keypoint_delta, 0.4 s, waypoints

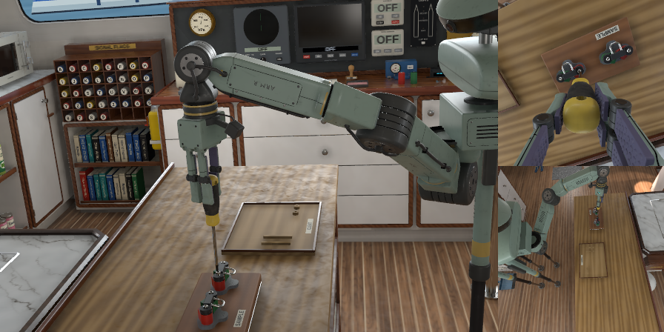R -108 435 1182, 0 100 0, -52 0 -86, 31. Base. Camera 685, -2 31 95, 100 7 0

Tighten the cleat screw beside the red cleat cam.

R502502502484500473516500527 B500500500
